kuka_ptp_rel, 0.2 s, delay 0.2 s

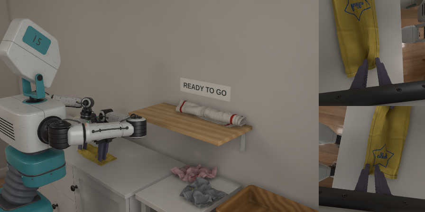R joints 87 24 -95 106 -91 72 -11, 395 1 70, -2 23 -97, 100 4 -1, 16. L joints 81 46 -88 98 -81 93 -36, 406 205 67, -27 -8 -96, -96 -2 27, 23. Torso joints 303. Base. Camera -529 -1360 839, 68 68 -29, 71 -71 -1

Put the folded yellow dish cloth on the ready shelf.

R: PTP_REL {A1 0.61, A2 0.11, A3 0.59, A4 0.27, A5 0.71, A6 0.61, A7 0.13}
R: GRIP(34.5)
L: PTP_REL {A1 0.56, A2 -0.06, A3 0.35, A4 -0.02, A5 0.53, A6 0.64, A7 0.16}
L: GRIP(26.1)
